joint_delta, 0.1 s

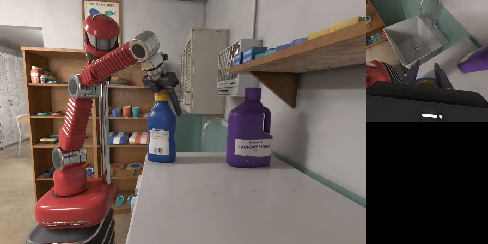R joints -48 21 56 37 102 -84, 276 517 1286, -45 37 -81, 64 77 0, 49. Camera 1076 467 1360, -98 11 -14, 11 99 3

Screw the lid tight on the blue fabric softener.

R507468569514419553491
